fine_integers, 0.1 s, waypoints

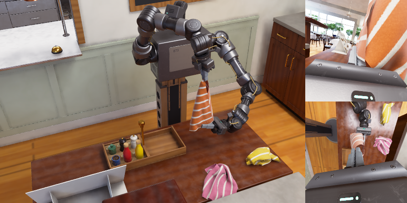R 521 -63 451, -6 20 -98, 95 31 0, 3. L 563 -80 179, 4 -95 31, -100 -4 1, 2. Base. Camera 1743 -709 1272, -78 24 -57, 32 95 -4
52103,-6295,45093,-17415,-24055,-1834,251,56286,-7980,17933,9970,-9534,13687,194,0,0,0

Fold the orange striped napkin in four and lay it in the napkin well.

52151,-6245,45070,-17405,-24062,-1831,316,56333,-7930,17976,10048,-9621,13684,0,9,0,10
